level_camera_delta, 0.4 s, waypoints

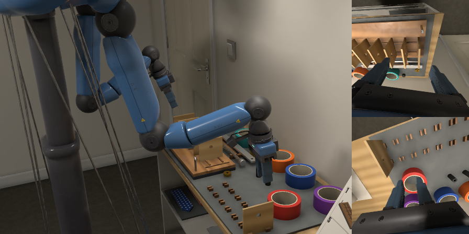R 227 658 1138, 10 99 3, -23 0 97, 30. L -55 608 1732, 34 94 4, -11 0 99, 94. Base. Camera 814, -2 37 93, 100 7 0

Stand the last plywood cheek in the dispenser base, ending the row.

R464521416500488500500 L500500501 B500500500
